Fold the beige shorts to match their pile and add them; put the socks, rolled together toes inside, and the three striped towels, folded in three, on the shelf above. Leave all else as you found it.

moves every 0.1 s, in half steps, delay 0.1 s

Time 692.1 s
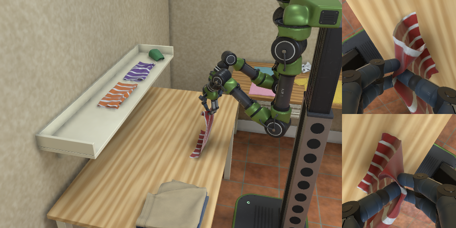C530 R560713676500600500595500530000t500495641i512506644m488508644e651702682 L547713630500600500436500577000t500505642i512493644m488493644e620702576

R505436497500496500500 L505434497500504500500
R505436497500494498500 L507434497498504500500
R507436497 L507434497498504500500
R507438497500496498500 L507440497500504500500
R506456499 L504458499500504498500
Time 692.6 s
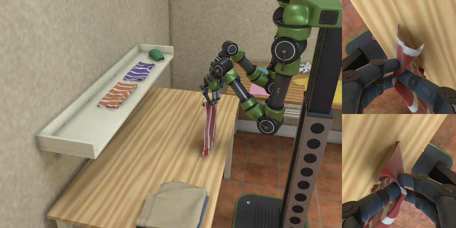C530 R561699675500600500594500533000t500495641i512506644m488508644e641702682 L548699630499600500438500579000t500505642i512493644m488493644e612702581

R504478499500498500500
hold
hold
hold
hold
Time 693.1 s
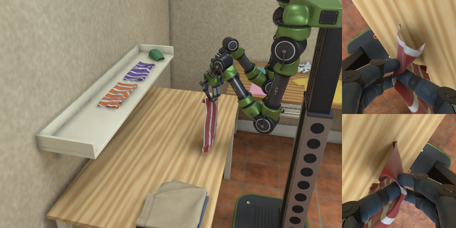C530 R561696675500600500594500534000t500495641i512506644m488508644e638702682 L548696630500600500439500579000t500505642i512493644m488493644e610702583

hold
hold
hold
hold
hold
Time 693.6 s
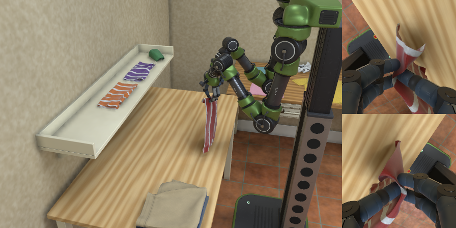C530 R561696675500600500594500534000t500495641i512506644m488508644e638702682 L548696630500600500439500579000t500505642i512493644m488493644e610702583

hold
hold
hold
hold
hold
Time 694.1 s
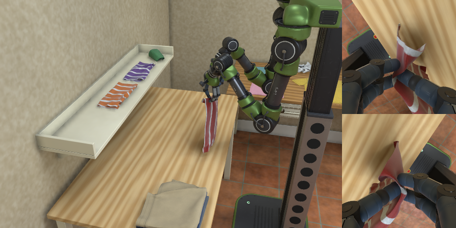C530 R561696675500600500594500534000t500495641i512506644m488508644e638702682 L548696630500600500439500579000t500505642i512493644m488493644e610702583

hold
hold
hold
hold
hold
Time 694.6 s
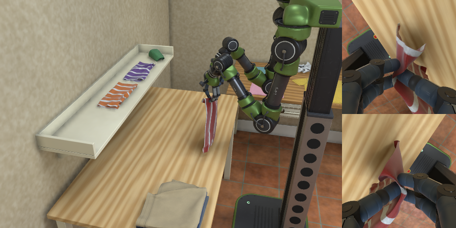C530 R561696675500600500594500534000t500495641i512506644m488508644e638702682 L548696630500600500439500579000t500505642i512493644m488493644e610702583

hold
hold
hold
B497500500
B486500500
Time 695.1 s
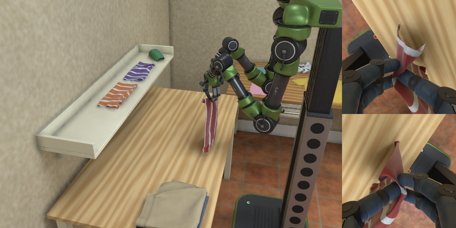C530 R561696675500600500594500534000t500495641i512506644m488508644e638702682 L548696630500600500439500579000t500505642i512493644m488493644e610702583

B471500499
B457500499
B449500499
B446499499
B448499499
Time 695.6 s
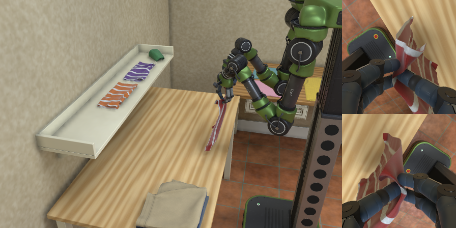C530 R581696670500600500594500534000t500495641i512506644m488508644e656702678 L568696624500600500439500579000t500505642i512493644m488493644e627702578

B457500500
B471500500
B487500500
hold
hold
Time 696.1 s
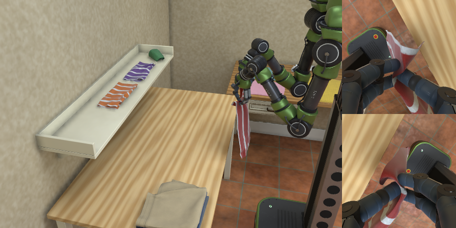C530 R598696665500600500594500534000t500495641i512506644m488508644e674702672 L585696620500600500439500579000t500505642i512493644m488493644e645702573

hold
hold
hold
hold
hold
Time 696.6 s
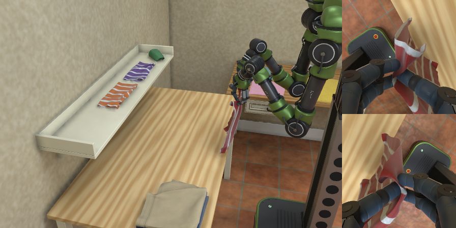C530 R597696666500600500594500534000t500495641i512506644m488508644e674702672 L584696620500600500439500579000t500505642i512493644m488493644e645702573

hold
hold
hold
hold
hold
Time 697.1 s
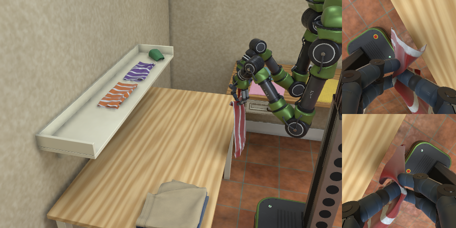C530 R596696666500600500594500534000t500495641i512506644m488508644e674702672 L583696620500600500439500579000t500505642i512493644m488493644e645702573

hold
hold
R500500500 L500500500
hold
hold
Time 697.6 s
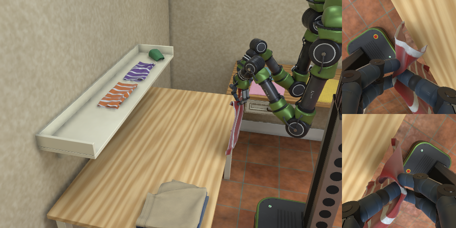C530 R597696666500600500594500534000t500495641i512506644m488508644e674702672 L583696620500600500439500579000t500505642i512493644m488493644e645702573

hold
hold
hold
hold
hold
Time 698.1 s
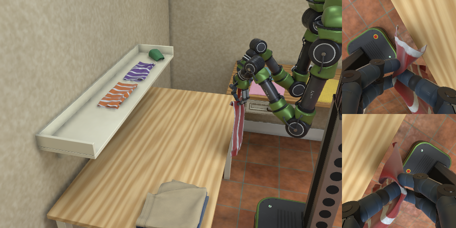C530 R597696666500600500594500534000t500495641i512506644m488508644e674702672 L583696620500600500439500579000t500505642i512493644m488493644e645702573

hold
hold
hold
hold
hold
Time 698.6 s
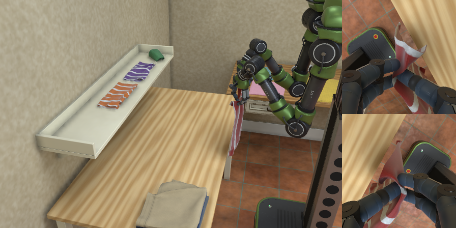C530 R597696666500600500594500534000t500495641i512506644m488508644e674702672 L583696620500600500439500579000t500505642i512493644m488493644e645702573

hold
hold
hold
hold
hold
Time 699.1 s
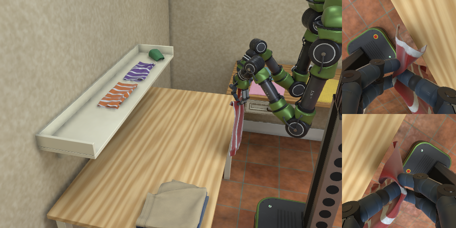C530 R597696666500600500594500534000t500495641i512506644m488508644e674702672 L583696620500600500439500579000t500505642i512493644m488493644e645702573

hold
hold
hold
hold
hold
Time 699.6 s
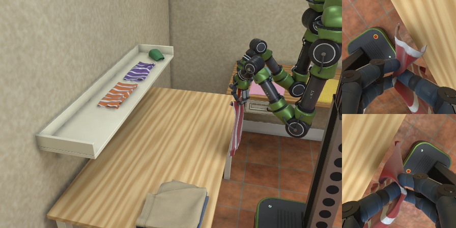C530 R597696666500600500594500534000t500495641i512506644m488508644e674702672 L583696620500600500439500579000t500505642i512493644m488493644e645702573

hold
hold
hold
R502506500e498508500 L502506500e498508500
R502520500e498522500 L502520498e498522500
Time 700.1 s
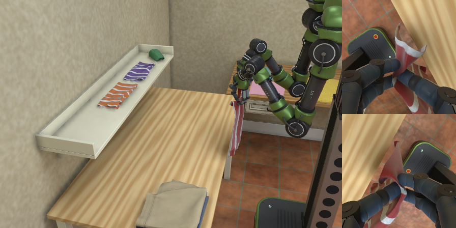C530 R597696666500600500594500534000t500495641i512506644m488508644e674702672 L583696620500600500439500579000t500505642i512493644m488493644e645702573

R502538498e500538500 L502538498e500538500
R502552498e504548501 L502552498e502548498
R502560498e508552499 L502560500e507552495
R502556500e506552501 L502556500e505552497
R502554500e504550501 L502554500e502550498
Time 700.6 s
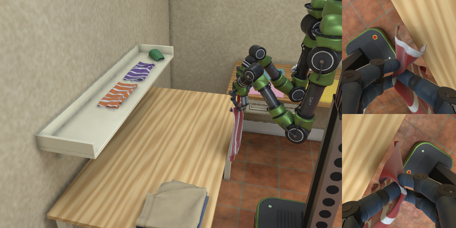C530 R596707666500600500594500534000t500495641i512506644m488508644e675710672 L583707620500600500439500579000t500505642i512493644m488493644e646709572

R502550500e502550500 L502550498e500550500
R502550500e500550500 L502550498e500550500
R502548498e498550500 L502546498e498550502
R502548498e498550500 L502546500e498550502
R502546498e498550500 L502546500e498550502
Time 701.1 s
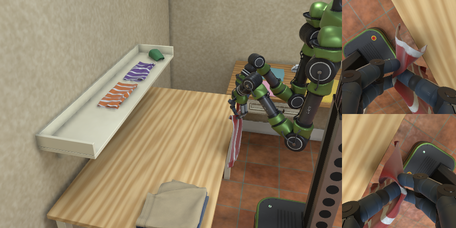C530 R596718666500600500594500534000t500495641i512506644m488508644e675721673 L583718620500600500439500579000t500505642i512493644m488493644e646721572

R502546500e498550500 L502548500e498550502
R502544500e496550499 L502546498e498550502
R502538500e488548500 L502538498e491548507
R502522500e488534500 L502522498e491534507
L502508500
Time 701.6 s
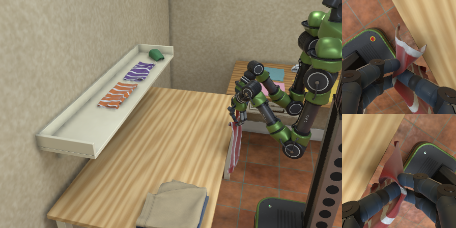C530 R597728666500600500594500534000t500495641i512506644m488508644e675732672 L583728620500600500439500579000t500505642i512493644m488493644e646732572

R502500498
hold
hold
hold
hold
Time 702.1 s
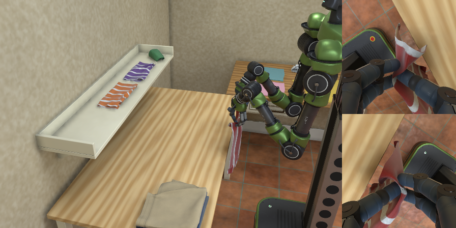C530 R597729666500600500594500534000t500495641i512506644m488508644e674734672 L583729620500600500439500579000t500505642i512493644m488493644e645734573

hold
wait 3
R481502505500502500500 L481502505500498500500
R460506512500504500500 L460506510500496500500
R445510516500506500500 L445510514500494500500
R441512517 L441510515500494500500
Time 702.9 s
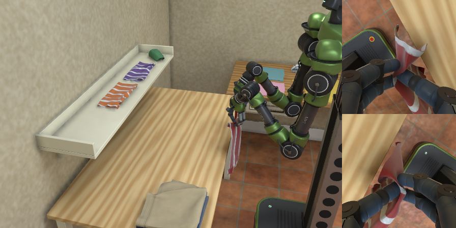C530 R592729667500600500595500532000t500495641i512506644m488508644e669733673 L579730622501600500438500579000t500505642i512493644m488493644e641733575

R443510516500504502500 L443510516500494502500
R443508516502506502500 L443508516500494502500
R445508516502506502500 L445508514500494502500
R443510516502506502500 L443510514502494502500
R443516516 L443516514502494502500
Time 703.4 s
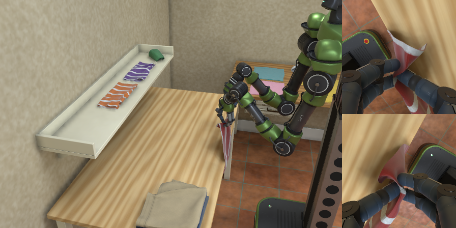C530 R580732670500600500596500529000t500495641i512506644m488508644e662732673 L567732625501600499435501576000t500505642i512493644m488493644e635732578

R443522516501504504500 L445524516501496504500
R445526516 L445528516501496506500
R447528516501504506500 L445528516
R447528516 L445528514501496506500
R445530516501502506500 L445528516503496507500
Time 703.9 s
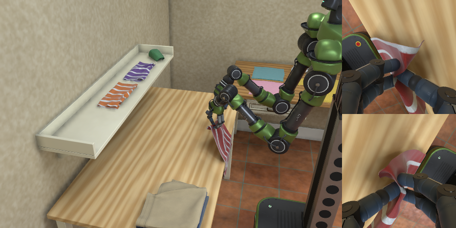C530 R567737674499600501597501526000t500495641i512506644m488508644e656730674 L554737628498600500432499574000t500505642i512493644m488493644e629730581

R445530516501502506500 L445530516
R445528516501504506500 L445528516503498507500
R445528516501504506500 L445528516501498506500
R445528516501504506500 L445528516501498506500
R445528516501502506500 L445528516501498506500
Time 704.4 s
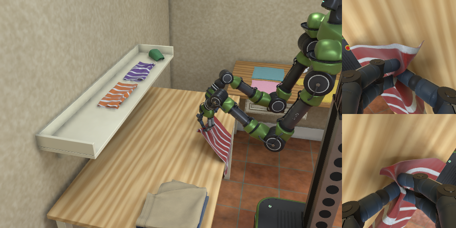C530 R554744678495600501597504524000t500495641i512506644m488508644e651728675 L541744632495600501431495572000t500505642i512493644m488493644e624728583

R445528516503502507500 L445528514503496507500
R447530514503502507500 L447530514i500514494
R449534514501502506500 L450534512503498507500
R449536514501502506500 L449536514
R449538514501502506500 L449538514503498507500
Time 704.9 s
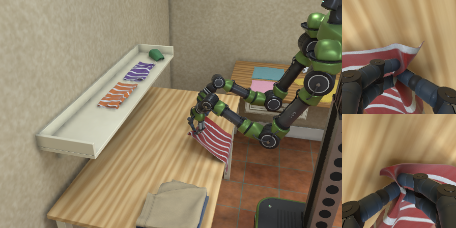C530 R541751681491600503597508522000t500495641i512506644m488508644e644725676 L528751636491600503430492571000t500505642i512493644m488493644e618725585

R450536512503500509500 L449536514503498507500t500483490
R450536512 L450536512503500509500
R451536515501500508500 L451536513501500508500
R451536515501502506500 L451536515501498506500
R451538515501502506500 L451538515501498506500
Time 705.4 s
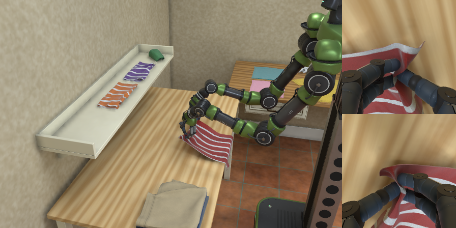C530 R529760685487599504597512522000t500495641i512506644m488508644e638722677 L516760639487599504430488570000t500505642i512493644m488493644e612722587

R449536514503502507500 L449536514503498507500
R453534513501502508500 L451534513503500507500
R458532512501502508500 L456532511503500507500
R460530512501502506500 L460530510503498507500
R460530512503502507500 L462530510503498507500
